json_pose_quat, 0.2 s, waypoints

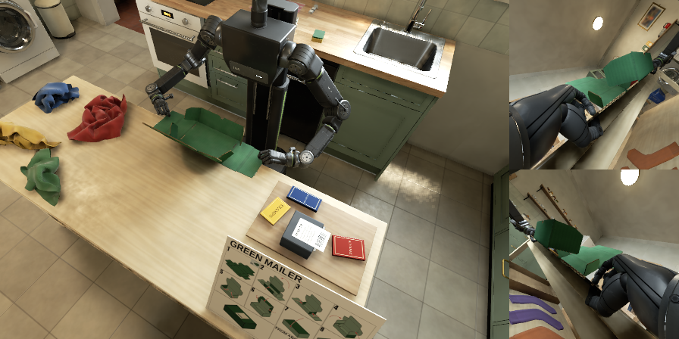R 367 -307 815, 45 68 -57, 32 47 82, 0, tips 15 34 90, 17 50 90, 5 37 56, -8 34 50, -18 33 45. L 378 202 816, 41 -71 -57, -29 49 -82, 0, tips 15 -33 90, 16 -49 91, 5 -37 54, -8 -34 49, -18 -34 44. Base. Camera 1068 487 1769, -54 -24 -81, -47 88 5
{"right": {"position": [0.367, -0.307, 0.815], "rotation": [0.131, 0.259, 0.848, 0.442], "gripper": 0.000, "thumb": [0.015, 0.034, 0.090], "index": [0.017, 0.050, 0.090], "middle": [0.005, 0.037, 0.056], "ring": [-0.008, 0.034, 0.050], "little": [-0.018, 0.033, 0.045]}, "left": {"position": [0.378, 0.202, 0.816], "rotation": [0.120, -0.232, 0.855, -0.448], "gripper": 0.000, "thumb": [0.015, -0.033, 0.090], "index": [0.016, -0.049, 0.091], "middle": [0.005, -0.037, 0.054], "ring": [-0.008, -0.034, 0.049], "little": [-0.018, -0.034, 0.044]}, "base": [0.000, 0.000, 0.000]}

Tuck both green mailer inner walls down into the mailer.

{"right": {"rotation": [0.131, 0.259, 0.850, 0.440], "thumb": [0.016, 0.048, 0.080], "index": [0.018, 0.037, 0.084], "middle": [0.005, 0.037, 0.054], "ring": [-0.008, 0.034, 0.049], "little": [-0.018, 0.033, 0.044]}, "left": {"rotation": [0.118, -0.233, 0.857, -0.445], "thumb": [0.016, -0.048, 0.080], "index": [0.018, -0.035, 0.082], "middle": [0.005, -0.038, 0.053], "ring": [-0.008, -0.034, 0.048]}}
